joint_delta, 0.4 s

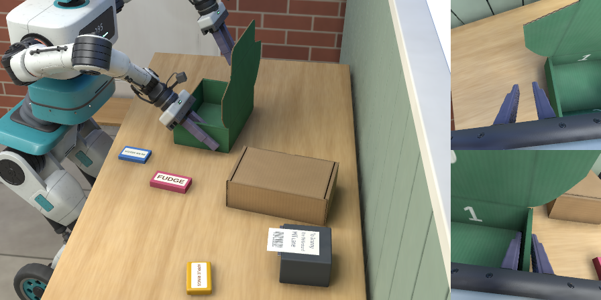R joints 117 21 -132 123 -142 66 -57, 543 -100 810, 79 1 -61, 1 -100 0, 20. L joints 121 54 -104 121 -95 80 -111, 488 219 915, 47 1 -88, 3 -100 0, 30. Torso joints 212. Base. Camera 1068 -1587 1869, -26 78 -57, 95 32 1

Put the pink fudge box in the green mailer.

R561549568500670473355503 L498501499501497498501500 T501 B500500500
